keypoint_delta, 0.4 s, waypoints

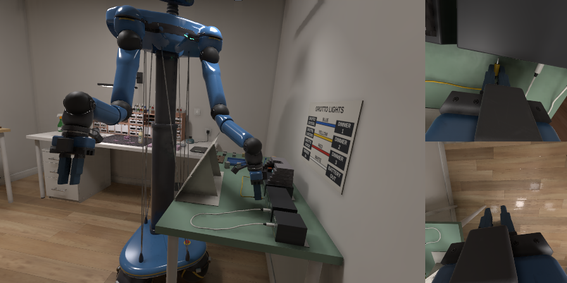R -387 244 509, 3 95 -33, -100 3 -2, 22. L 228 382 773, 21 98 -3, -14 0 -99, 11. Base. Camera 422, 2 20 98, 100 -8 0

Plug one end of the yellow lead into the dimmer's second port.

R499500501502501500502501498 L503500499501500509498500488 B500500500
